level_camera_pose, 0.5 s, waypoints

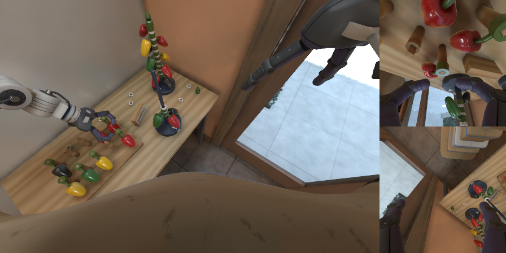R 186 201 199, -1 99 15, -100 0 -9, 126, tips 0 -75 146, 0 74 147. L -327 540 258, 48 87 5, -11 0 99, 39, tips 0 28 130, 0 -28 130. Base. Camera 1436, 0 89 45, 100 0 0
R547550300499599515400500491126t500500500i500500500 L418635315548587505489500599039t500500500i500500500 B500500500

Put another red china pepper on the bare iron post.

L421643315548587506489500599039
